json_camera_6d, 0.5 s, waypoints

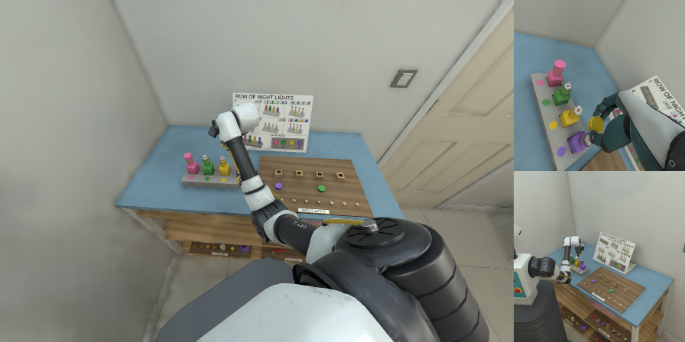R -103 -92 713, 0 66 75, -53 -64 56, 25, tips 15 27 124, 24 67 125, 6 68 125, -10 43 56, -22 42 51. Base. Head -32 49. Camera 680, 0 -65 -76
{"arm": {"position": [-0.103, -0.092, 0.713], "rotation": [-0.846, 0.399, -0.354, -0.533, -0.637, 0.556], "gripper": 0.025, "thumb": [0.015, 0.027, 0.124], "index": [0.024, 0.067, 0.125], "middle": [0.006, 0.068, 0.125], "ring": [-0.010, 0.043, 0.056], "little": [-0.022, 0.042, 0.051]}, "base": [0.000, 0.000, 0.000], "head": [-0.551, 0.854]}

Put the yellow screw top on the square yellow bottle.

{"arm": {"position": [-0.151, -0.088, 0.733], "rotation": [-0.757, 0.492, -0.430, -0.654, -0.573, 0.494], "gripper": 0.011, "thumb": [0.017, 0.045, 0.119], "index": [0.023, 0.057, 0.123], "middle": [0.006, 0.060, 0.123], "ring": [-0.010, 0.043, 0.056], "little": [-0.022, 0.042, 0.051]}, "base": [0.000, 0.000, 0.000], "head": [-0.550, 0.854]}
